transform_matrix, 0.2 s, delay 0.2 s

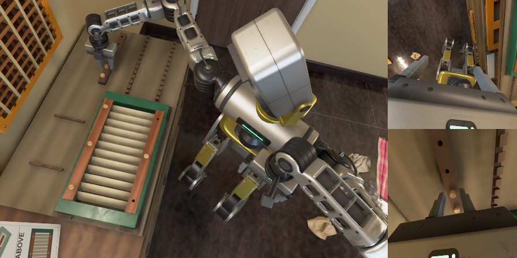R 146 -661 61, 0 0 -100, -50 86 0, 36. L 216 103 285, 0 0 -100, 0 -100 0, 110. Base. Camera 527 28 950, -41 -22 -89, -65 75 12
right matrix: -0.864 -0.504 -0.002 0.146 -0.504 0.864 0.004 -0.661 0.000 0.004 -1.000 0.061; gripper: 0.036
left matrix: 1.000 0.001 0.000 0.216 0.001 -1.000 0.000 0.103 0.000 0.000 -1.000 0.285; gripper: 0.110
base: 0.000 0.000 0.000

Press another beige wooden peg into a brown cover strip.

right matrix: -0.868 -0.496 0.005 0.146 -0.496 0.868 -0.004 -0.660 -0.002 -0.006 -1.000 0.059; gripper: 0.000
